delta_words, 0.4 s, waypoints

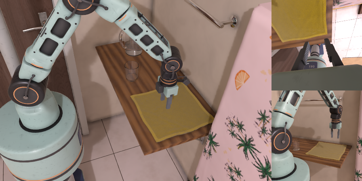R 124 763 758, -1 100 2, 37 3 -93, 41. Camera 939, 0 67 74, 100 0 0

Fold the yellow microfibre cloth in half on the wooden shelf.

R left 3 down 135 near 44 ccw 1
